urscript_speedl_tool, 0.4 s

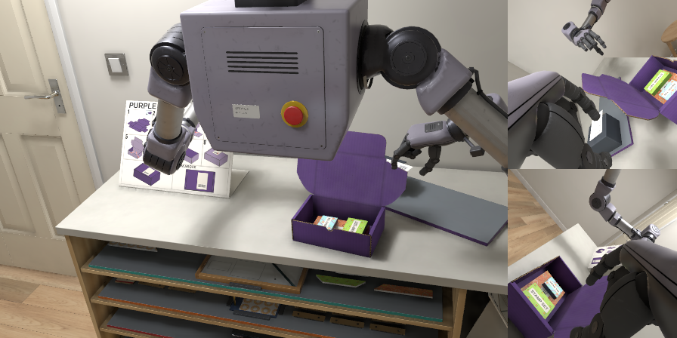R 332 597 1082, -25 92 29, -93 -31 19, 36, tips 15 11 125, 24 81 126, 5 44 74, -11 40 66, -27 38 59. L 4 577 1358, 44 89 6, -77 34 54, 26, tips 15 -18 124, 23 -74 125, 5 -44 75, -11 -40 66, -27 -38 59. Base. Camera 829, -4 47 88, 100 9 0

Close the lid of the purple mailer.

speedl(in_tool([0.000, 0.000, 0.000, 0.00, 0.00, 0.00]), a=5) # right
rq_move(158) # right
set_thumb([0.000, 0.000, 0.000]) # right
set_index([0.000, 0.000, 0.000]) # right
set_middle([0.000, 0.000, 0.000]) # right
set_ring([0.000, 0.000, 0.000]) # right
set_little([0.000, 0.000, 0.000]) # right
speedl(in_tool([0.000, 0.000, 0.000, 0.00, 0.00, 0.00]), a=5) # left
rq_move(187) # left
set_thumb([0.000, 0.000, 0.000]) # left
set_index([0.000, 0.000, 0.000]) # left
set_middle([0.000, 0.000, 0.000]) # left
set_ring([0.000, 0.000, 0.000]) # left
set_little([0.000, 0.000, 0.000]) # left
set_base([-0.204, -0.006, -0.223])
